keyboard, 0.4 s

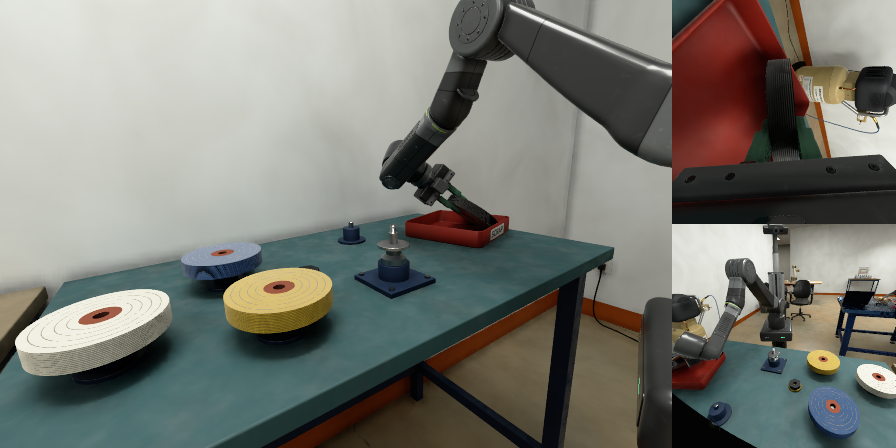R 344 153 874, 78 61 11, 61 -79 9, 26. Camera 243, -1 22 98, 100 5 0

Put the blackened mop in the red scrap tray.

> z76
